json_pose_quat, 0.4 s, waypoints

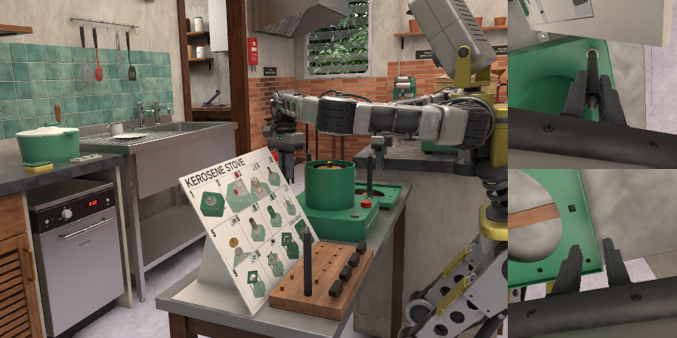R 342 -349 868, 0 0 -100, -1 -100 0, 26. L 512 170 937, 0 0 -100, 90 -44 0, 15. Base. Camera 35 1324 1207, 44 -87 -20, -90 -44 -4
{"right": {"position": [0.342, -0.349, 0.868], "rotation": [0.002, 1.000, -0.003, -0.001], "gripper": 0.026}, "left": {"position": [0.512, 0.170, 0.937], "rotation": [0.001, 0.848, 0.530, -0.001], "gripper": 0.015}, "base": [0.000, 0.000, 0.000]}

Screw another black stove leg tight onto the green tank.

{"left": {"rotation": [0.001, 0.994, 0.110, -0.001], "gripper": 0.000}}
